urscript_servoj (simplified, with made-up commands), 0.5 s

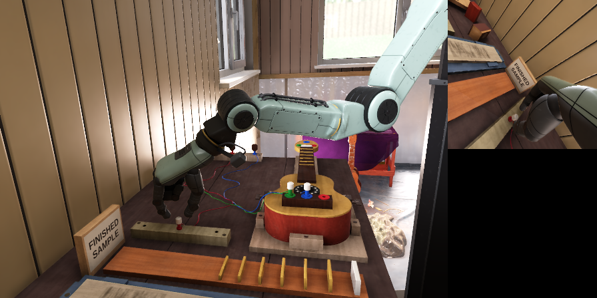R joints 9 32 69 -20 -64 12, 782 -174 69, -1 -22 -97, 93 -37 7, 14, tips 20 33 149, 21 80 150, 8 52 90, -13 49 80. Torso joints 710. Base. Camera 1000 447 397, -47 -84 -28, -87 50 -5
servoj([0.1609, 0.5654, 1.2130, -0.3492, -1.1154, 0.2009])
rq_move(223)
set_thumb([0.020, 0.033, 0.149])
set_index([0.021, 0.080, 0.150])
set_middle([0.008, 0.052, 0.090])
set_ring([-0.013, 0.049, 0.080])
set_torso([0.710])
set_base([0.000, 0.000, 0.0000])

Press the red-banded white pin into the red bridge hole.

servoj([0.1581, 0.5619, 1.1895, -0.3553, -1.0902, 0.2142])
rq_move(240)
set_thumb([0.020, 0.038, 0.149])
set_index([0.021, 0.075, 0.150])
set_ring([-0.013, 0.048, 0.081])
set_base([0.000, 0.000, 0.0001])
